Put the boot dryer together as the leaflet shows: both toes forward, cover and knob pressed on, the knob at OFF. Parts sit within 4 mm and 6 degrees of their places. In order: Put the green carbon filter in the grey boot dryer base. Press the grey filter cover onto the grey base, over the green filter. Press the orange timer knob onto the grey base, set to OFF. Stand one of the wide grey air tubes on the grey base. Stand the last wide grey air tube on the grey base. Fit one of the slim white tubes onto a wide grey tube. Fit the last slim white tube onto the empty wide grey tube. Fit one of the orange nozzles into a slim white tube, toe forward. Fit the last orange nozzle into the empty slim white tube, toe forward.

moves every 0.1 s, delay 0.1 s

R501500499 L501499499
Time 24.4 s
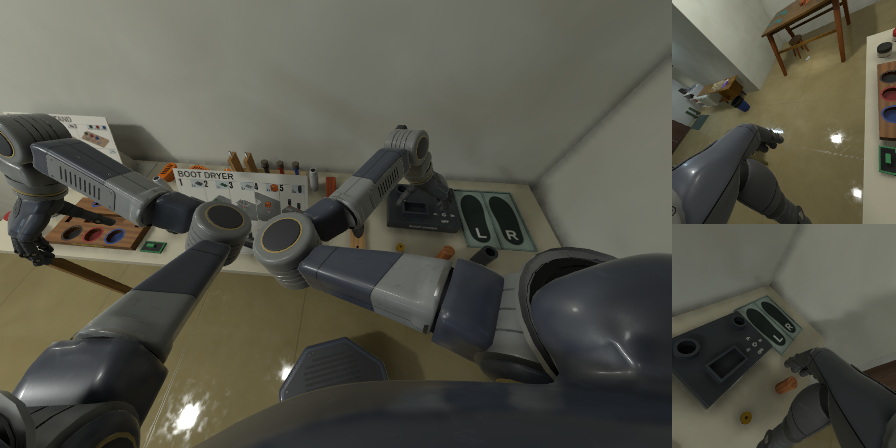C556 R561624353495600504599505511096t515488623i521606624m504606625r487607622l472604602e485577288 L361605312501600505579496561096t515512623i521394624m504394625r487393622l472396602e450586301

hold
R502499499
R503498499501500499500
R505497500501500498500e502507500
R507497500502500498500e503510500
R508496500502500497500e504511500
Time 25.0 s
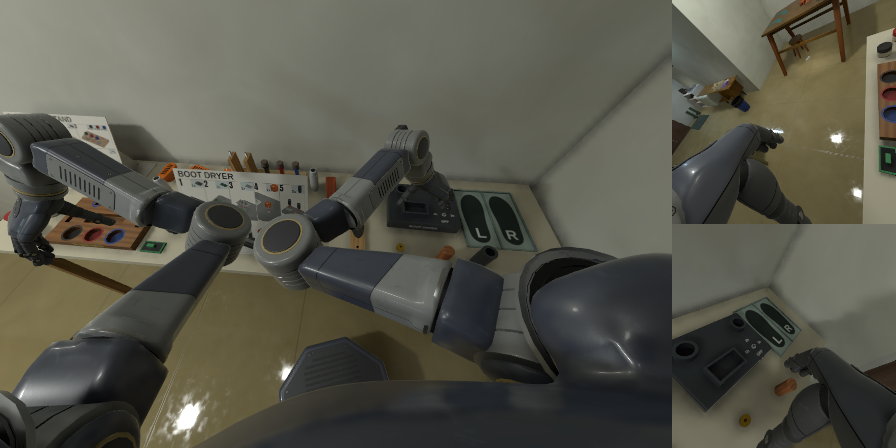C556 R562623353497600506599503511096t515488623i521606624m504606625r487607622l472604602e486579288 L361605312501600505579496561096t515512623i521394624m504394625r487393622l472396602e449585301

R509494500502500496500e504512499
R510493501503500496500e505514499
R511492501504499496500e506516499
R512491501504499495500e507518498
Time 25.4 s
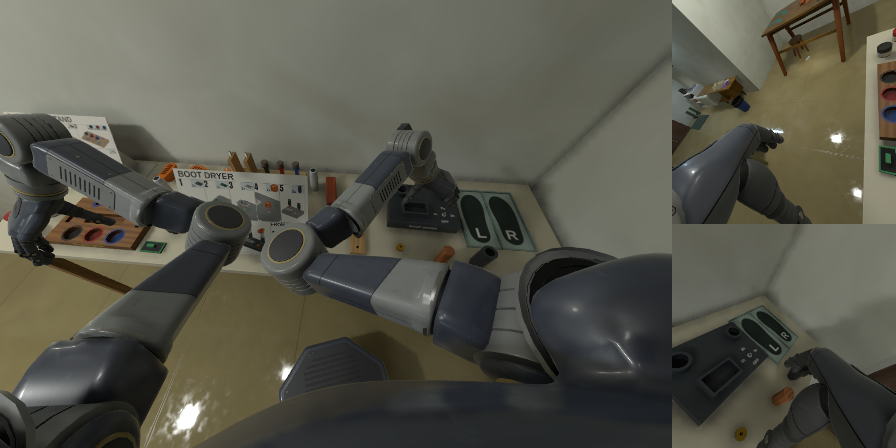C556 R566621354502600510599497512096t515488623i521606624m504606625r487607622l472604602e488585287 L361605312501600505579496561096t515512623i521394624m504394625r487393622l472396602e449586301

R512490502504499494500e508519498
R511489503504498493500e510521497
R511488503505498492500e511522496
R510487503505497492500e513524495
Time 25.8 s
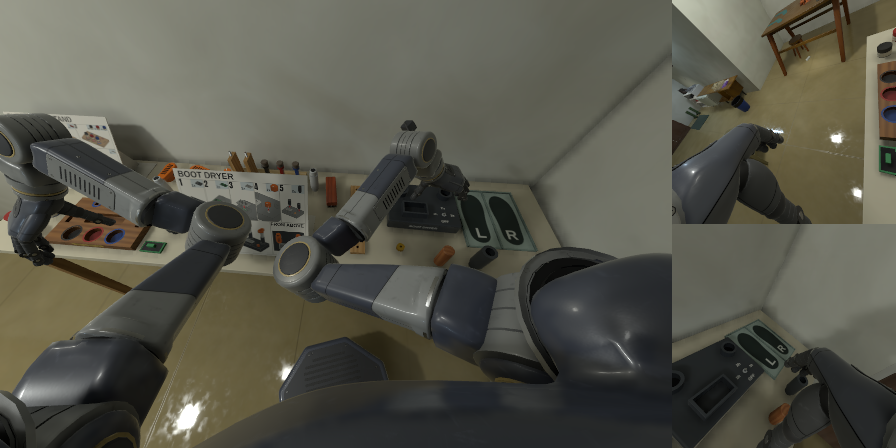C556 R572616356512598516598486514096t515488623i521606624m504606625r487607622l472604602e492594285 L361605312501600505579496561096t515512623i521394624m504394625r487393622l472396602e449586301

R508485503505496492500e515526494
R506485503505495492500e517526493
R504485504505494491500e518526492
R502485504505493491500e520526490
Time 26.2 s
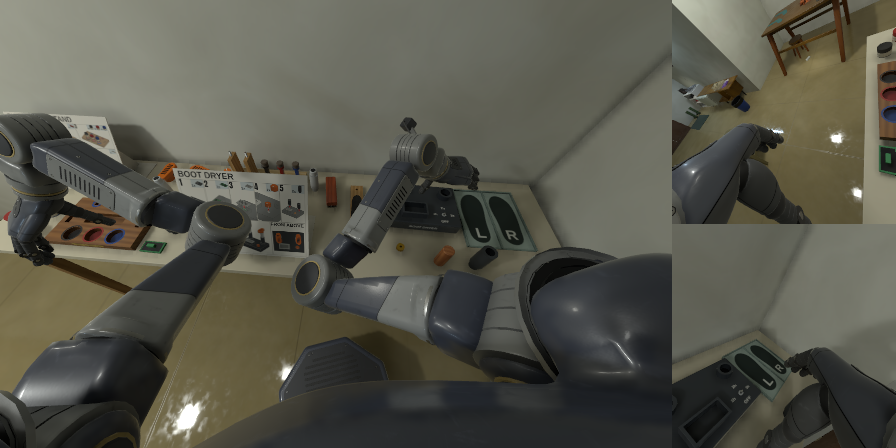C556 R575610358523594524594473518096t515488623i521606624m504606625r487607622l472604602e499606282 L361605312501600505579496561096t515512623i521394624m504394625r487393622l472396602e449586301

R499485504505492491500e523527489
R495486504505490491500e525526488
R492487505505489490500e527526486
R488484509510490490500e530525486
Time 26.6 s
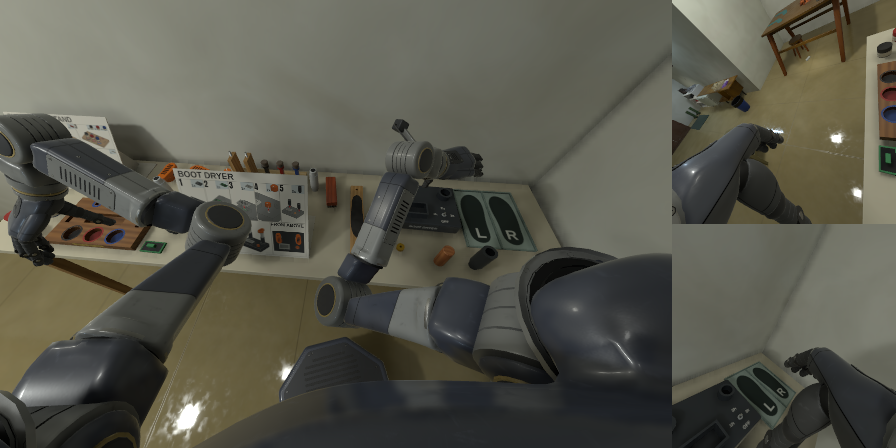C556 R574603361532588535586458528096t515488623i521606624m504606625r487607622l472604602e510618276 L361605312501600505579496561096t515512623i521394624m504394625r487393622l472396602e449586301

R485477515518491492500e533523487
R480474519525491495500e534520488
R473475519527490497500e534517487
R465481517527486500500e534515485
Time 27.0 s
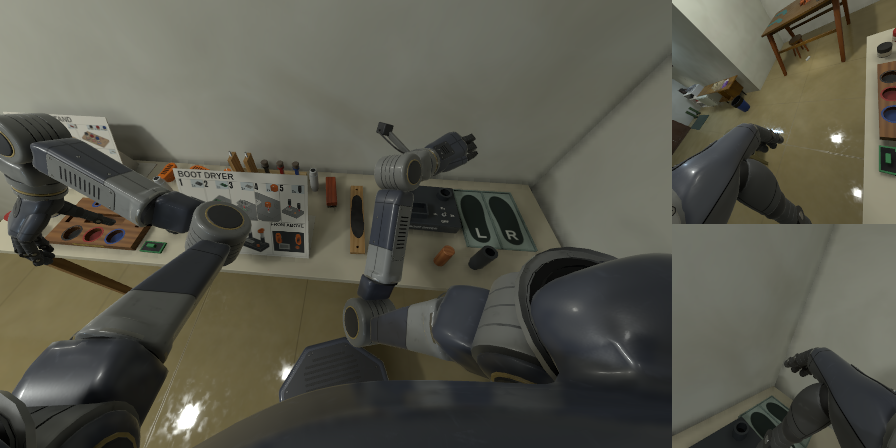C556 R566593369534570563577440524096t515488623i521606624m504606625r487607622l472604602e525627271 L361605312501600505579496561096t515512623i521394624m504394625r487393622l472396602e449585301

R458488512525483504500e534514483
R452496506522480507500e535512481
R447505501518477509500e535509478
R445512497515475512500e532506477
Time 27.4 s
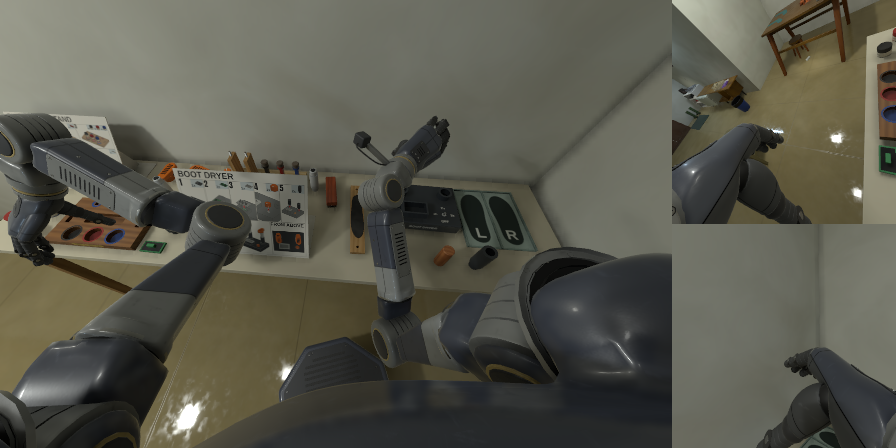C556 R545588375509544590574437523096t515488623i521606624m504606625r487607622l472604602e540632262 L361605312501600505579496561096t515512623i521394624m504394625r487393622l472396602e449585301

R452511500514475514500
R466505509514478512500
R477501515513480510500
R480503515510479510500
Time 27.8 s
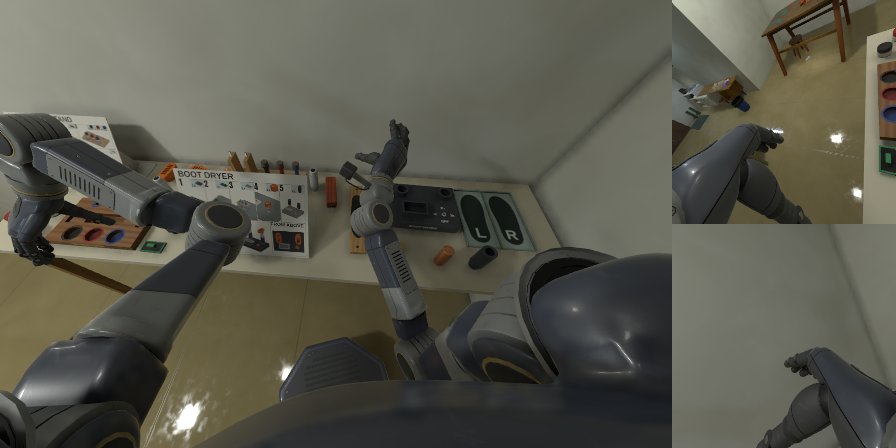C556 R524591378470522593574444537096t515488623i521606624m504606625r487607622l472604602e546633257 L361605312501600505579496561096t515512623i521394624m504394625r487393622l472396602e449585301

R480508512507477510500
R480513508504477511500
R480512504501477510500e494499502
R480500501502477505500e490499507
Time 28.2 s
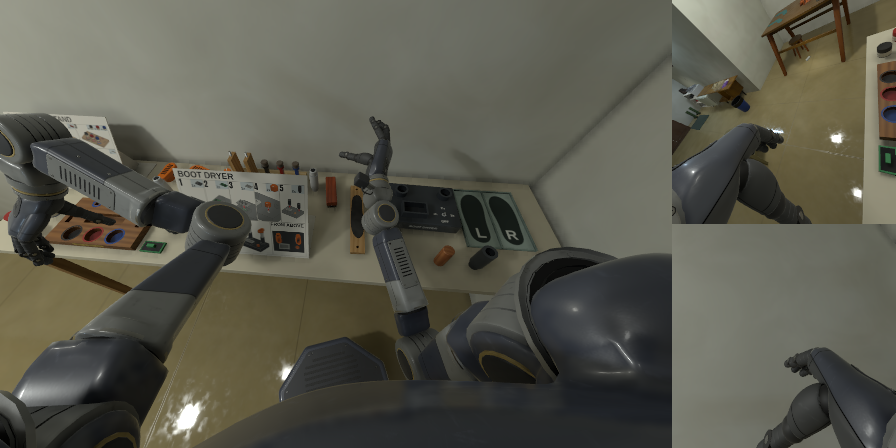C556 R513595382438507578566452557096t515488623i521606624m504606625r487607622l472604602e546633257 L361605312501600505579496561096t515512623i521394624m504394625r487393622l472396602e449585301

R480485499506478499500e487498514
R483481499506480495500e486498520
R484480497504482492500e486496523
R488488497500483490500e487495523
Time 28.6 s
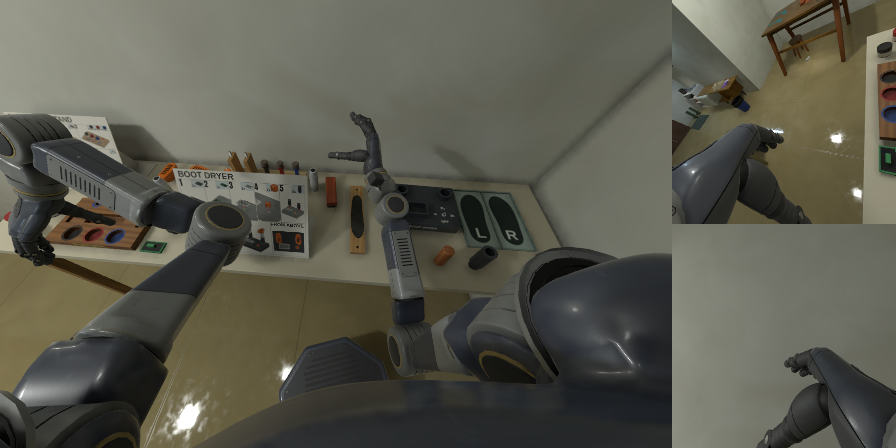C556 R504589381417505555544446572096t515488623i521606624m504606625r487607622l472604602e540632265 L361605312501600505579496561096t515512623i521394624m504394625r487393622l472396602e449585301

R492495496497483489500e488494525
R494499496494484488500
R496497496491485487500
R500493496488487486500e504490535
